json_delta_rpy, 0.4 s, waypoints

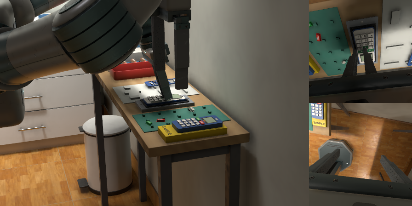R 417 -363 254, 0 0 -100, 0 -100 0, 128. L 566 116 40, 26 -1 -97, 2 100 0, 18. Camera 92 -1325 555, 27 90 -34, 95 -30 -3

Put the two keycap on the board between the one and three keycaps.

{"right": {"position": {"x": -0.1, "y": 0.2, "z": 0.1}, "rotation": {"roll": 0.0, "pitch": 0.0, "yaw": -0.1}}, "left": {"position": {"x": 24.5, "y": -36.4, "z": 7.8}, "rotation": {"roll": 0.6, "pitch": 0.4, "yaw": -25.1}, "grip": 0.12}}
